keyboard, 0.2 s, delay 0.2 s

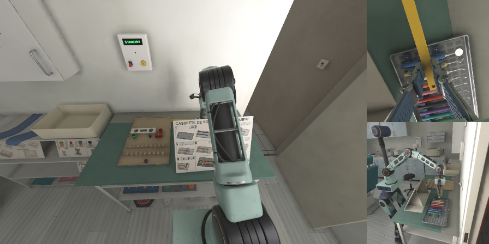R 133 583 655, 0 100 1, -4 -1 100, 17. Base. Camera 682, 0 69 72, 100 0 0

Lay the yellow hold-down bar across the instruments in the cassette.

> d52 f1 s1 x8
